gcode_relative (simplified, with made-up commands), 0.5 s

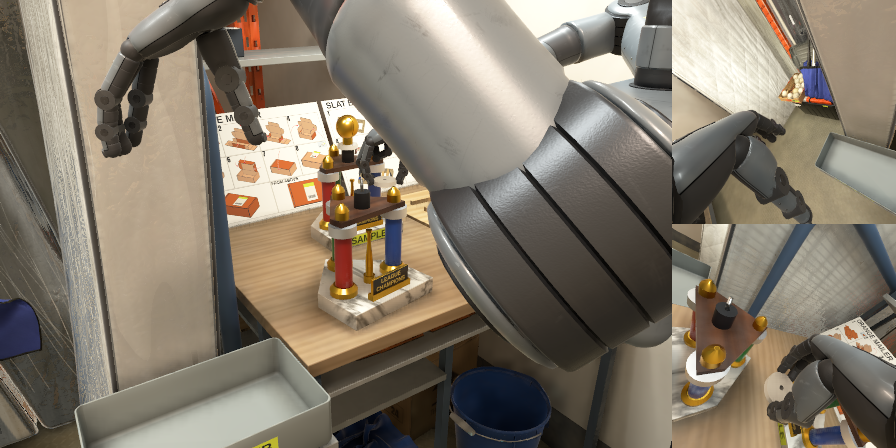R 556 -82 193, 2 0 -100, 72 69 2, 40, tips 16 17 124, 26 74 125, 6 73 125, -14 43 57. L 291 441 408, 0 -1 -100, -64 -77 1, 96, tips 17 13 122, 29 -106 123, 6 -107 125, -18 -107 121. Base. Camera -162 645 509, 71 -59 -38, -65 -76 -3

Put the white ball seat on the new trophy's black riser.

T1 G91 G1 X-32.9 Y94.5 Z55.5 A0.0 B0.0 C0.0 S25.7
